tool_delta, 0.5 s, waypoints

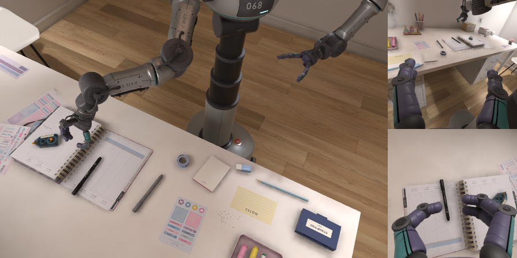R -296 647 411, -43 80 -41, -84 -19 50, 21, tips 0 -17 84, 8 16 84, -8 16 84. L 322 609 685, -87 16 -47, -49 -9 87, 83, tips 0 50 96, 8 -49 97, -8 -49 97. Camera 825, 3 81 58, 100 -3 0

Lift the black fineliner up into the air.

R428475604500500500499t500500500i500499500m500499500 L390490518
